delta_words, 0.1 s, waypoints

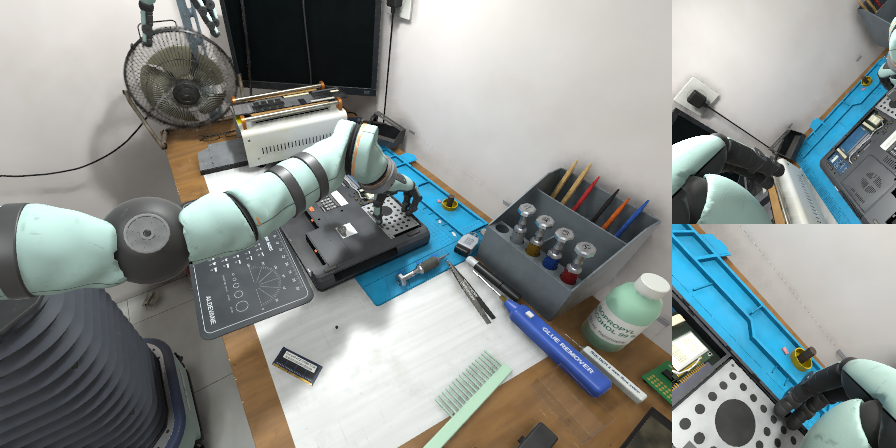R 100 432 487, 0 100 0, 88 0 47, 49, tips 13 9 105, 18 70 106, 4 70 105. L -237 134 571, 0 100 0, -87 0 -49, 81, tips 13 10 103, 18 -89 104, 3 -90 105. Camera 477, -2 68 73, 100 2 0

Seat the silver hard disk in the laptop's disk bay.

R down 3 near 2 tipaway 0 open 1t500499500i500500500m500499500 L right 1
